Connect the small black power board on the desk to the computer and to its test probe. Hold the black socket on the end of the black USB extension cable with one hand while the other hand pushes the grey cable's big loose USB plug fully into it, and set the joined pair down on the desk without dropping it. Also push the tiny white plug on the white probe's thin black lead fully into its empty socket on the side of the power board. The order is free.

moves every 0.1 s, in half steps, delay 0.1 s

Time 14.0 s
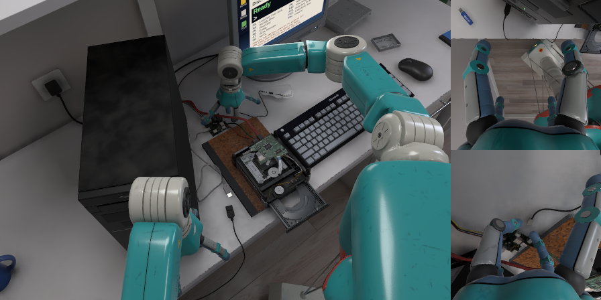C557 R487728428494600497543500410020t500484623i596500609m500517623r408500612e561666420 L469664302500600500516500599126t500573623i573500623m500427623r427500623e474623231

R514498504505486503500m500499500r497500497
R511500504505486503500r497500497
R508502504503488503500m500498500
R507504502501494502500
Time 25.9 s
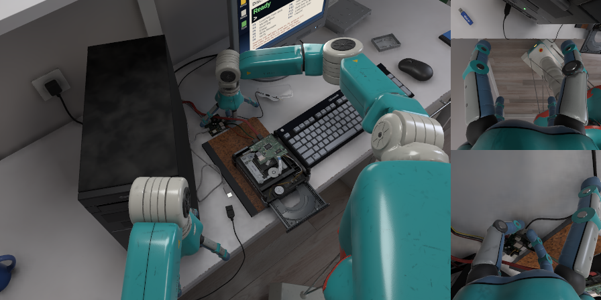C557 R486731427496600498541500409012t500486623i594500610m500512622r406500610e560667420 L469664301500600500516500599126t500573623i573500623m500427623r427500623e474623231

Rm500507501
Rm500505501
hold
hold
Rm500502501
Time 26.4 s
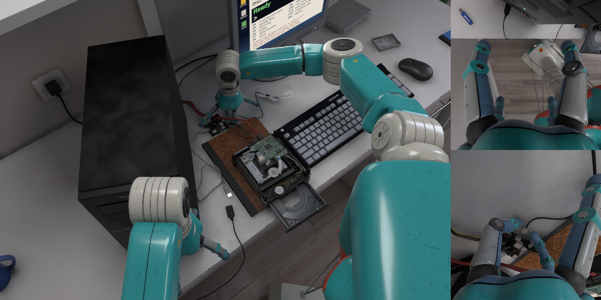C557 R486731427496600498541500409022t500483623i596500609m500518623r404500609e560667420 L469664301500600500516500599126t500573623i573500623m500427623r427500623e474623231

Rm500501501
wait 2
R500496500500498500500t500502499i499500500m500497499
R500496500502496499500i497500502r503500502
R502496499503490497500i496500503m500496498r504500503
R502494499503486497500i498500502r504500503
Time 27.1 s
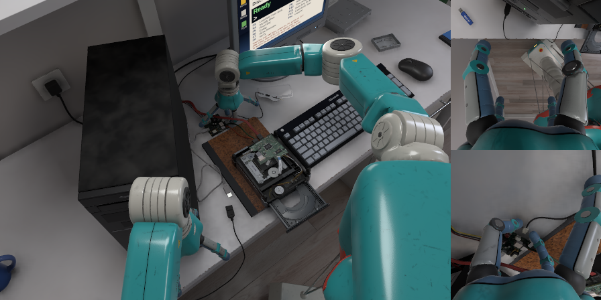C557 R486731427497600499543500410018t500485622i594500610m500516623r406500610e559667420 L469664301500600500516500599126t500573623i573500623m500427623r427500623e474623231

R502492499502482496500i502500499r498500498
R502492499502480496500i501500500m500499500r499500500
R500492500500480497500i498500502r501500501
R500494500500480497500i498500502
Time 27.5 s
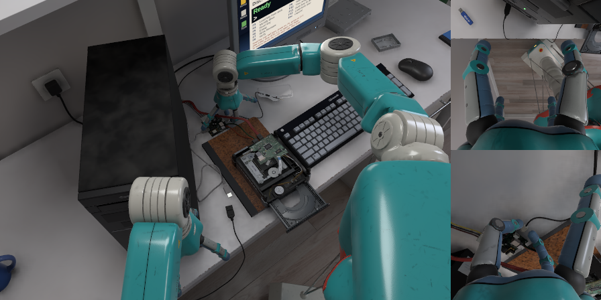C557 R486730427499600500555500417016t500485622i595500610m500514622r406500610e558666420 L469664301500600500516500599126t500573623i573500623m500427623r427500623e474623231

R502496499500480500500
R503498500498480501500r502500502
R501498502496480501500
R501500502496482501500
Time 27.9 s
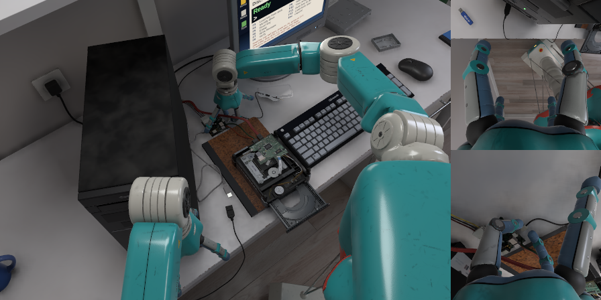C557 R486730427500600498569499427015t500485622i593500611m500514622r408500613e557666420 L470664301500600500516500599126t500573623i573500623m500427623r427500623e474623231

R501502502497484503500r499500499
R503502500498488501500
R503502500498494501500
R502504499
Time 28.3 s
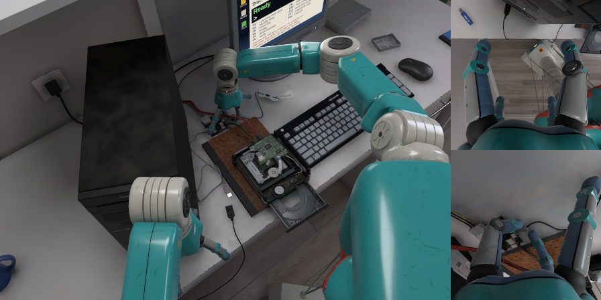C557 R486730427499600497575499433015t500485622i593500611m500514622r410500614e558666420 L470664301500600500516500599126t500573623i573500623m500427623r427500623e474623231

R502504499
hold
R503500500
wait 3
R504500502
hold
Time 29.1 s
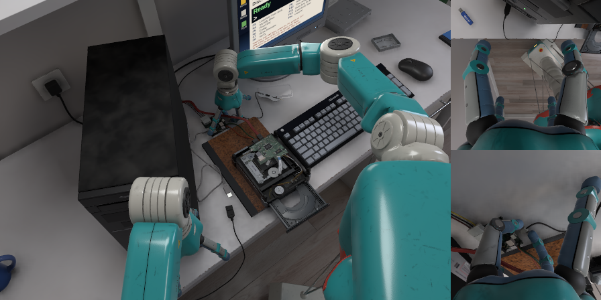C557 R486731427498600496575499434015t500485622i593500611m500514622r410500614e558666420 L469664301500600500516500599126t500573623i573500623m500427623r427500623e474623231

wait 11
R503498500t500501500i499500501m500498499
Rr499500499
Ri498500501
Rm500499500
Ri499500501
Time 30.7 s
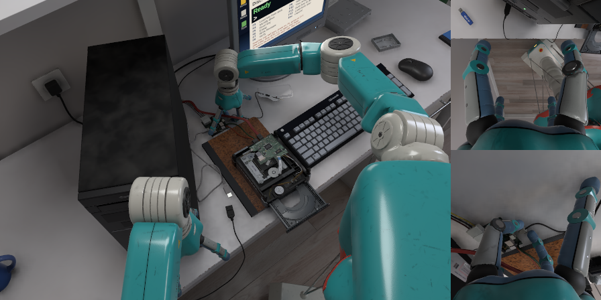C557 R486731428499600496575499434013t500486621i592500612m500512621r411500614e558666420 L469664301500600500516500599126t500573623i573500623m500427623r427500623e474623231

Ri496500503r498500498
Rm500499500
Ri498500501
Ri499500500
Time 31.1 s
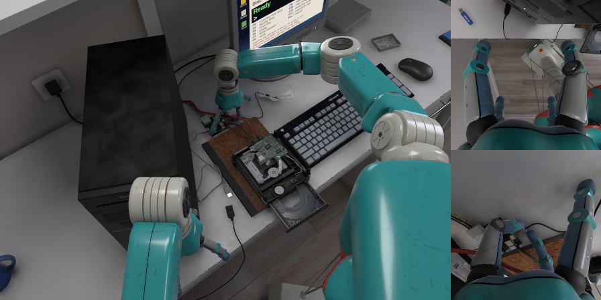C557 R486731428499600496575499434011t500487621i588500615m500511621r412500615e558666420 L469664301500600500516500599126t500573623i573500623m500427623r427500623e474623231

Rt500501500i499500500
Ri499500501
hold
Rm500499500
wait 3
Rt500501500
hold
hold
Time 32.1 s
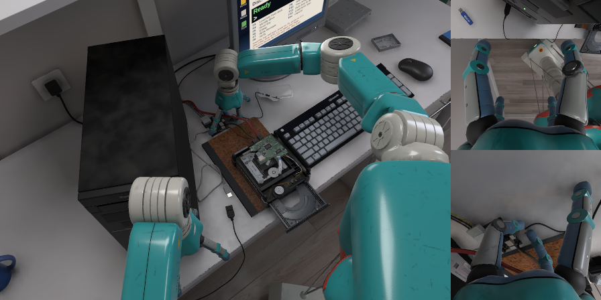C557 R486731428499600496575499434009t500488621i587500616m500510621r412500615e558666420 L469664301500600500516500599126t500573623i573500623m500427623r427500623e474623231

Rm500499500
hold
hold
R503496500
Rt500501500
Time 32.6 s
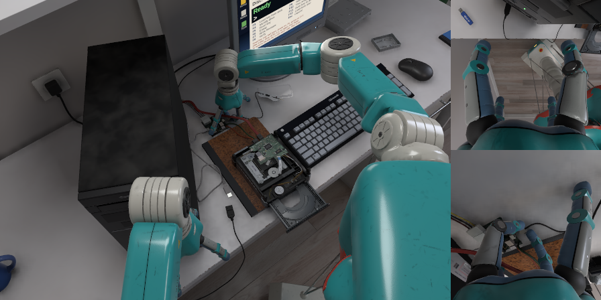C557 R486731428499600496575499434008t500488621i587500616m500510621r412500615e558666420 L469664301500600500516500599126t500573623i573500623m500427623r427500623e474623231

R500494500
Rr497500498
Rm500499500
R503498500
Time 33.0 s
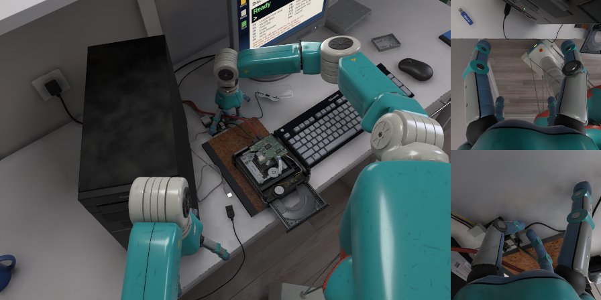C557 R486731428499600496575499434008t500489622i587500616m500510621r411500615e558666420 L469664301500600500516500599126t500573623i573500623m500427623r427500623e474623231

hold
Rt500501500
hold
Rm500498499
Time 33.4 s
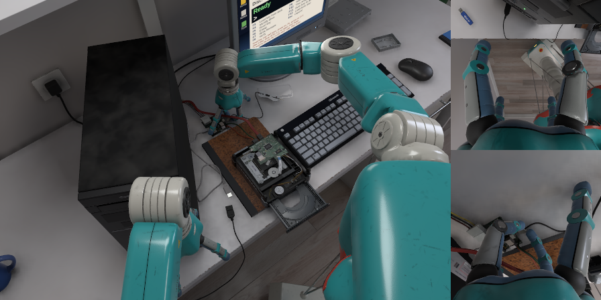C557 R487731428499600496575499434007t500489622i587500616m500510622r409500613e558666420 L469664301500600500516500599126t500573623i573500623m500427623r427500623e474623231

hold
hold
R500496500t500501500
R500494500500502500500
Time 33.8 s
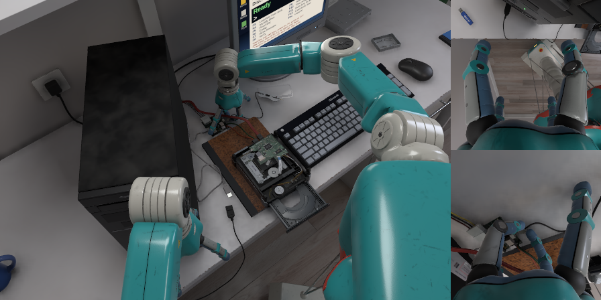C557 R487731428499600496575499434007t500489622i587500616m500509621r409500613e558666420 L469664301500600500516500599126t500573623i573500623m500427623r427500623e474623231

R500494497500504500500
R500492497500508500500t500502499
R500490500499510498500
R500490500499510498500
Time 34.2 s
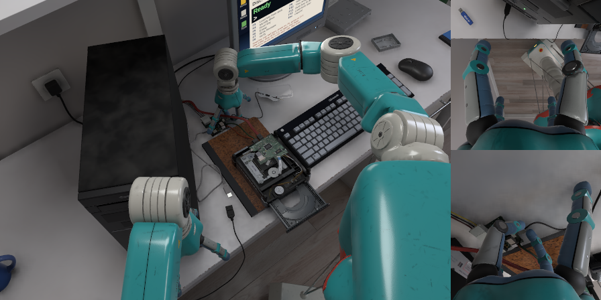C557 R486730427499600496572498430007t500489622i587500616m500509621r409500613e558666420 L469664301500600500516500599126t500573623i573500623m500427623r427500623e474623231

R499494498500510500500
R499496498500510500500
R499496498499510498500
R499498498499510498500
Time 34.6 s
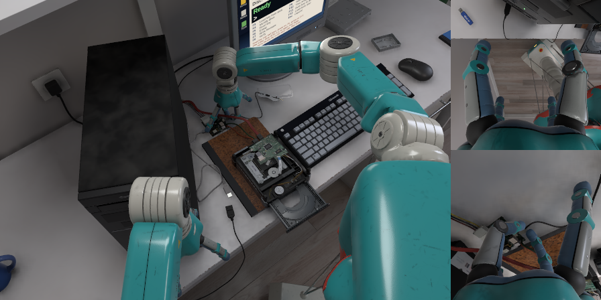C557 R486729427500600496566497425006t500490622i587500616m500509621r409500613e557666420 L469664301500600500516500599126t500573623i573500623m500427623r427500623e474623231

R499498498500508500500
R499498498500508500500
R499496498500506500500t500499502i510500492m500502503r494500495
R500498500500504500500t500501502m500500503
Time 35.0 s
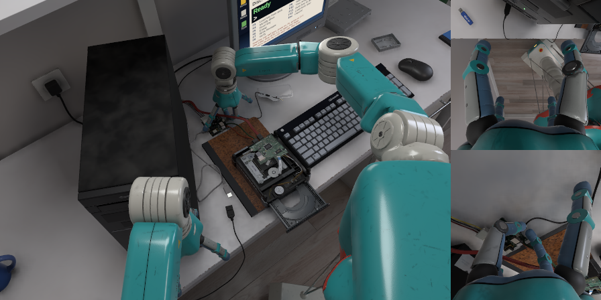C557 R485729427500600495561497421004t500491621i587500616m500508621r409500613e557666419 L469664301500600500516500599126t500573623i573500623m500427623r427500623e474623231

R502498499t500502502m500499502
Rt500504500m500495500
Rt500505500i501500499m500494500
Rt500503499m500496498
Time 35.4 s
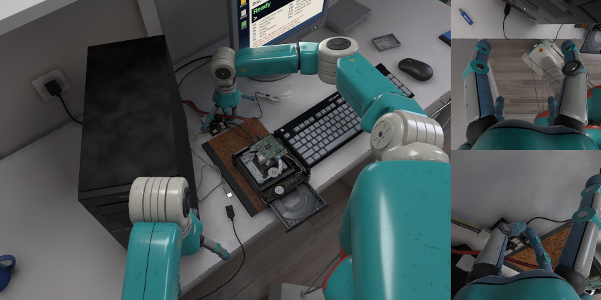C557 R485729427500600495560497420001t500493623i596500609m500507624r404500609e556666419 L469664301500600500516500599126t500573623i573500623m500427623r427500623e474623231

Rt500504498i497500503m500494497r502500502
Rt500505497i495500504m500493496r504500503
Rt500504498m500495497r503500503
Rt500498500i499500501m500501499r501500500
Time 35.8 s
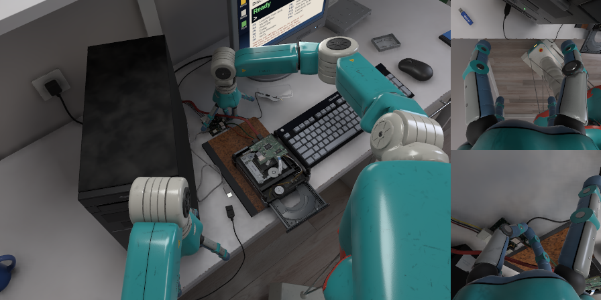C557 R485729427500600495560497420000t500495623i593500611m500505623r406500611e557666419 L469664301500600500516500599126t500573623i573500623m500427623r427500623e474623231

Rt500491500i503500497m500509500r497500498
Rt500489500i504500496m500511500r497500497
hold
Ri502500498
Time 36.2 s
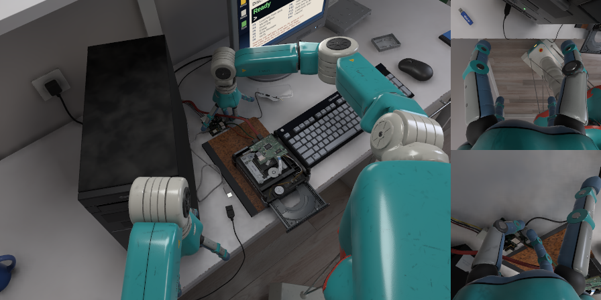C557 R485729427500600495560497420012t500486623i593500611m500512623r405500609e557666419 L469664301500600500516500599126t500573623i573500623m500427623r427500623e474623231

Rt500498500i502500498
Ri502500498
Ri502500498
Ri502500498
Ri502500498
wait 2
R502498499500498500500i504500497
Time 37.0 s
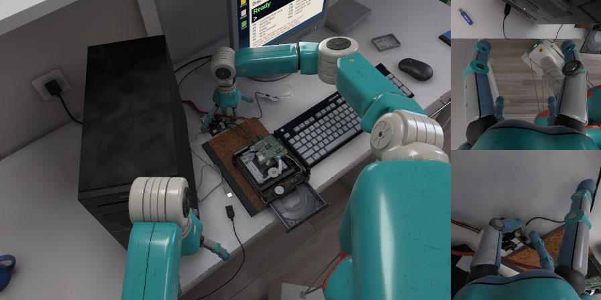C557 R485729427500600495560497420019t500483623i590500614m500516623r404500608e557666419 L469664301500600500516500599126t500573623i573500623m500427623r427500623e474623231

R502498499502496499500
R500498500504492499500
R500498500504488499500i503500497
R502498499504484499500i503500497
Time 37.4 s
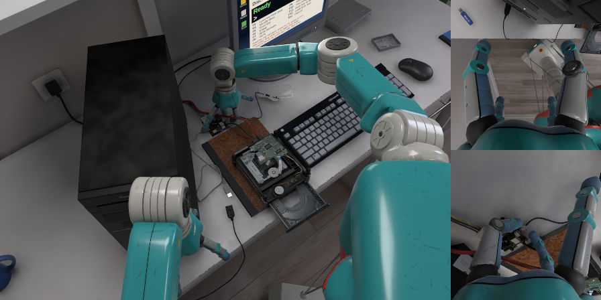C557 R485730427501600497564498423019t500483623i593500611m500516623r404500608e556666419 L469664301500600500516500599126t500573623i573500623m500427623r427500623e474623231

R500498497506482498500i503500497
R500498497506482498500
R500498497506484498500i503500497
R500500500506486498500i503500497
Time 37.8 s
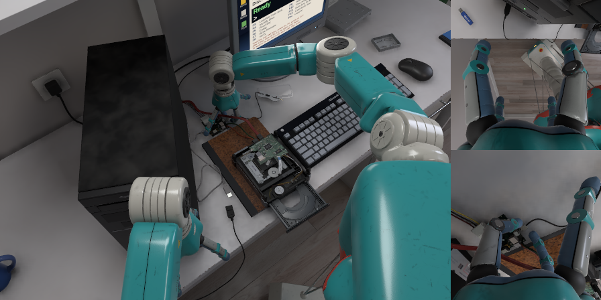C557 R485730427502600501573499432019t500483623i593500612m500516623r404500608e555666419 L469664301500600500516500599126t500573623i573500623m500427623r427500623e474623231

R500502500504488499500
R502504499
R502504499500498500500i506500495
R502502499
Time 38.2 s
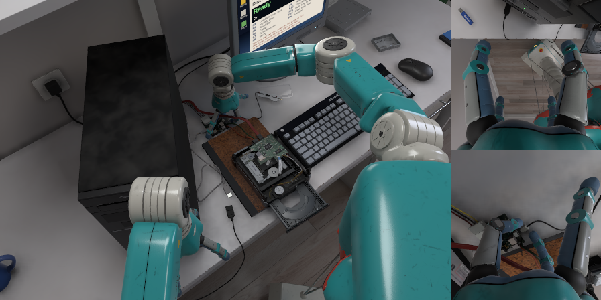C557 R485731427503600504578500437019t500483623i592500612m500516623r404500608e555666419 L469664301500600500516500599126t500573623i573500623m500427623r427500623e474623231

R500500500i503500497
Ri502500498
Rm500501501
Ri502500498
Ri503500497
Rt500503501i502500498m500497501
Rt500504500m500496500
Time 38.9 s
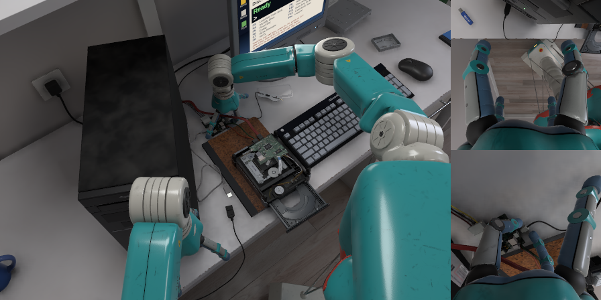C557 R485731427503600504578500437019t500484623i594500610m500516623r404500608e554666419 L470664301500600500516500599126t500573623i573500623m500427623r427500623e474623231

Rt500505500m500495500
Rt500506500m500494500
Rt500502499m500497499
Rt500503498i500500499m500495497r502500502
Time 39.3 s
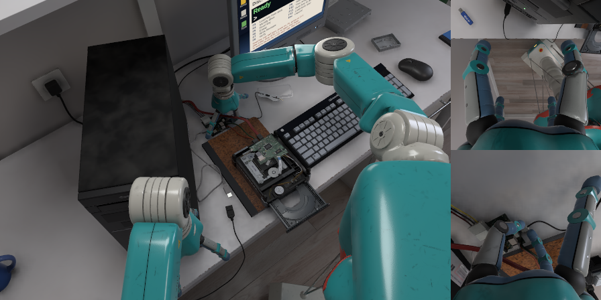C557 R485731426503600504578500437008t500489623i594500611m500511623r404500608e554666419 L470664301500600500516500599126t500573623i573500623m500427623r427500623e474623231

Rt500503498i499500501m500494497r503500503
R503500500i499500501m500495499r504500503
Ri499500501m500496499r505500504
Rm500497499r505500504
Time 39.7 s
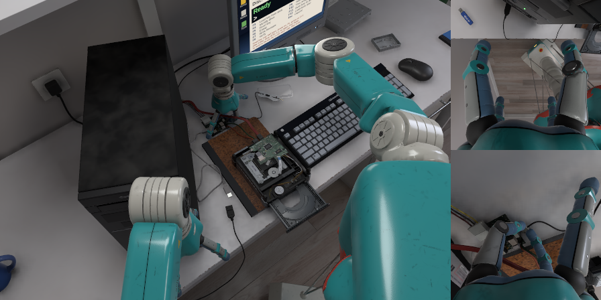C557 R485731427503600504578500437006t500490623i592500612m500509622r408500612e555666419 L470664301500600500516500599126t500573623i573500623m500427623r427500623e474623231

Rr504500503
Rr504500503
R503498500
R503496500500502500500
R503494500498504501500
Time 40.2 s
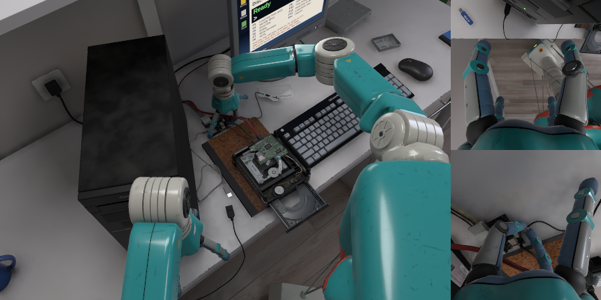C557 R485731427503600504578500437006t500490623i591500613m500509622r412500615e555666419 L469664301500600500516500599126t500573623i573500623m500427623r427500623e474623231

R500490500498506504500
R500488500497508505500
R500490500497510505500
R500494500497510505500
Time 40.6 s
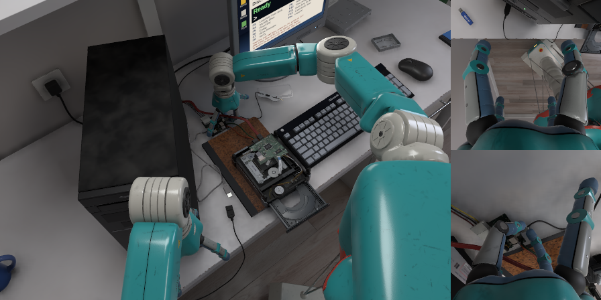C557 R485730427501600502575501434006t500490623i591500613m500509623r413500616e556665419 L469664301500600500516500599126t500573623i573500623m500427623r427500623e474623231

R500496500497510505500
R502496499497510505500
R502496499495510507500
R500498500497508505500
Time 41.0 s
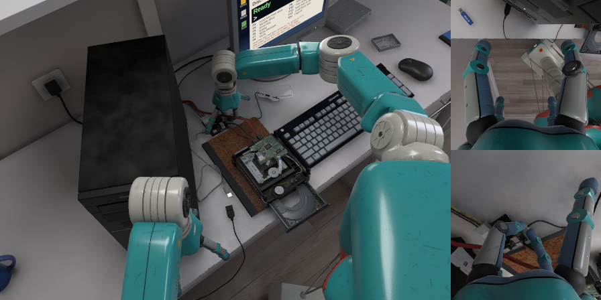C557 R485729426497600499569502428006t500490623i591500613m500509623r413500616e558665420 L469664301500600500516500599126t500573623i573500623m500427623r427500623e474623231

R501498502497508505500
hold
R502498499498504501500
R502498499
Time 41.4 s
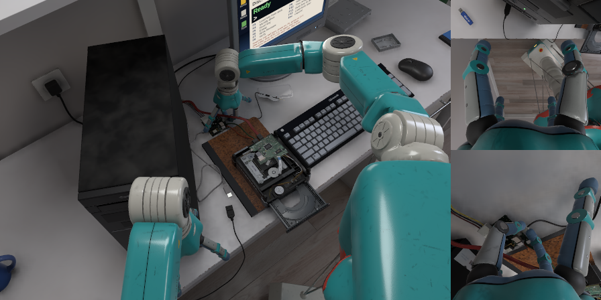C557 R484730427494600498566502425006t500490623i591500613m500509623r413500616e559665420 L469664301500600500516500599126t500573623i573500623m500427623r427500623e474623231

hold
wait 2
R500496500
hold
R500498500497500500500
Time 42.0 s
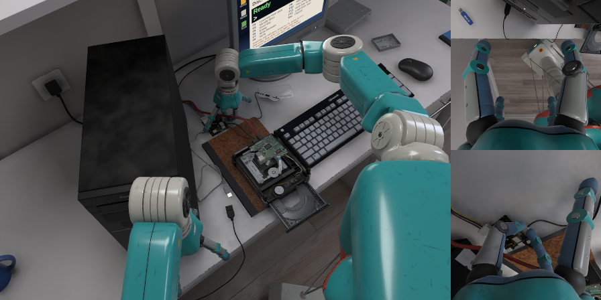C557 R484729427494600497565502424006t500490623i591500613m500509623r413500616e559665420 L469664301500600500516500599126t500573623i573500623m500427623r427500623e474623231

R500498500496500498500
hold
R499498498499500498500
R500498497499500498500t500503499m500496498
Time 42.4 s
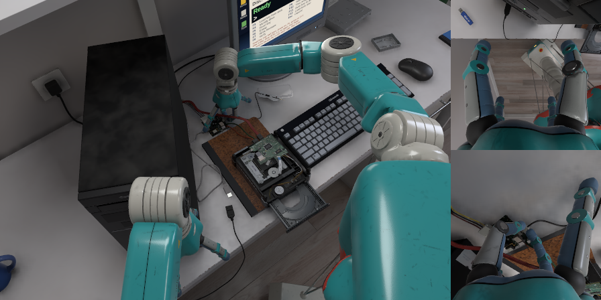C557 R484730427495600495565500424006t500490623i591500613m500509623r413500616e558666420 L469664301500600500516500599126t500573623i573500623m500427623r427500623e474623231

R502496499499500498500
hold
R500498500
hold
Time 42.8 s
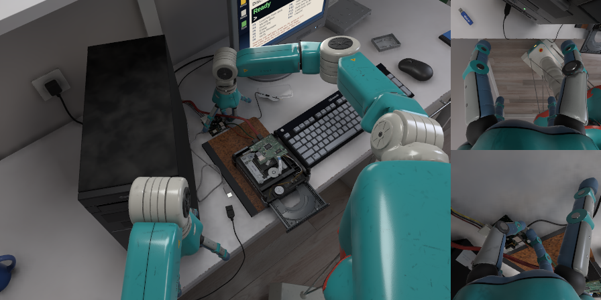C557 R484730426496600495565499424006t500490623i591500613m500509623r413500616e558666420 L469664301500600500516500599126t500573623i573500623m500427623r427500623e474623231

hold
hold
hold
hold
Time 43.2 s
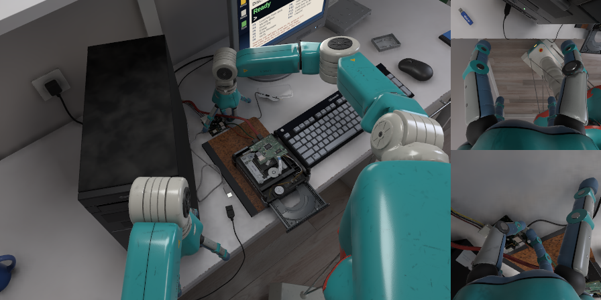C557 R484730426496600495565499424006t500490623i591500613m500509623r413500616e557666420 L469664301500600500516500599126t500573623i573500623m500427623r427500623e474623231

R500496497
hold
R499498498
R499498498
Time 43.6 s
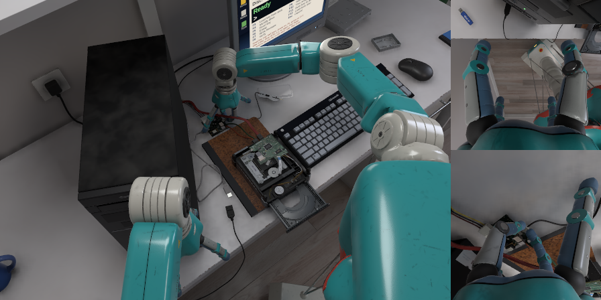C557 R484729426495600495565499424006t500490623i591500613m500509623r413500616e557666420 L469664301500600500516500599126t500573623i573500623m500427623r427500623e474623231

hold
R499496498
hold
hold
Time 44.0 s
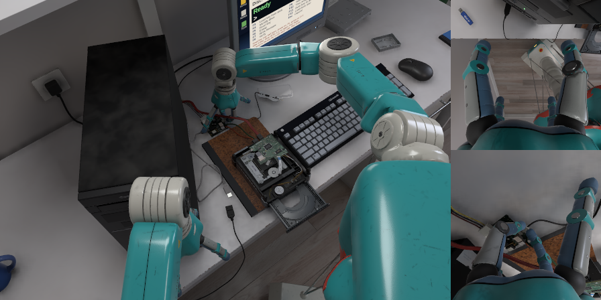C557 R483729426495600495565499424006t500490623i591500613m500509623r413500616e557666419 L469664301500600500516500599126t500573623i573500623m500427623r427500623e474623231

R502498499
hold
hold
hold
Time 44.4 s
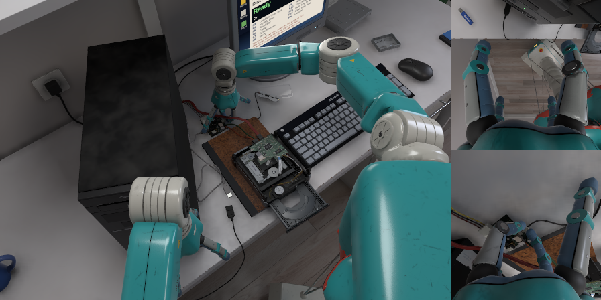C557 R483730426495600495565499424006t500490623i591500613m500509623r413500616e557666419 L469664301500600500516500599126t500573623i573500623m500427623r427500623e474623231

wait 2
R503496500
hold
R500496500
R499496498
hold
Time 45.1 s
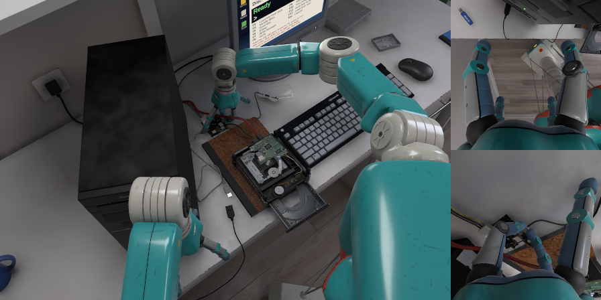C557 R483729426495600495565499424006t500490623i591500613m500509623r413500616e557666419 L469664301500600500516500599126t500573623i573500623m500427623r427500623e474623231

R499496498
R499498498
R499498498
hold
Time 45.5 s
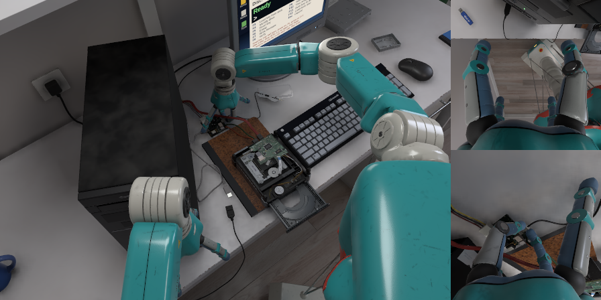C557 R483729426495600495565499424006t500490623i591500613m500509623r413500616e557666419 L469664301500600500516500599126t500573623i573500623m500427623r427500623e474623231

hold
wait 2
R502496499
R502496499500502500500
R503496500501504502500
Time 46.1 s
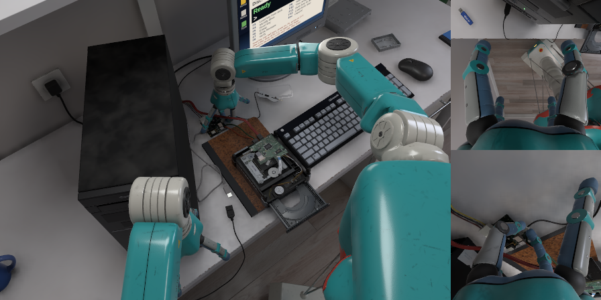C557 R483729426495600495565499424006t500490623i591500613m500509623r413500616e556666419 L469664301500600500516500599126t500573623i573500623m500427623r427500623e474623231

R504496499503508503500
R504496499504512505500
R503498497504514505500
R504498499502514506500
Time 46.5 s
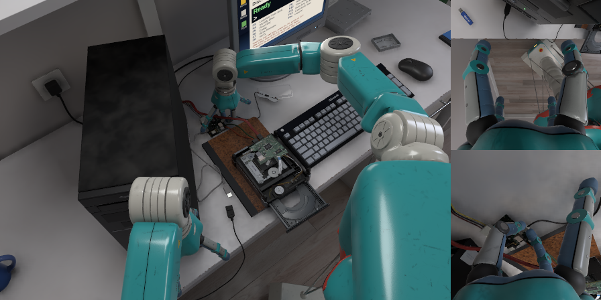C557 R483729425493600497560501420006t500490623i591500613m500509623r413500616e558666420 L469664302500600500516500599126t500573623i573500623m500427623r427500623e474623231

R504498499500512506500
R504498499500510506500
R503498497498508504500
R502496499498504504500
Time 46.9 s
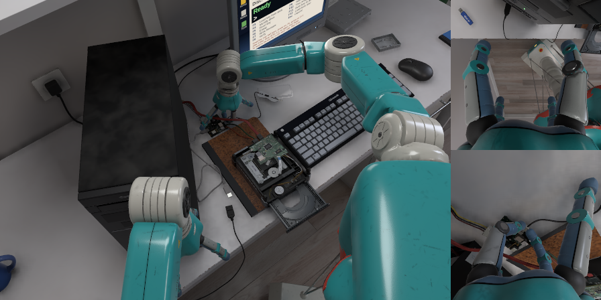C557 R483729425489599498552504415006t500490623i591500613m500509623r413500616e561666420 L469664302500600500516500599126t500573623i573500623m500427623r427500623e474623231

hold
R503498500
hold
hold
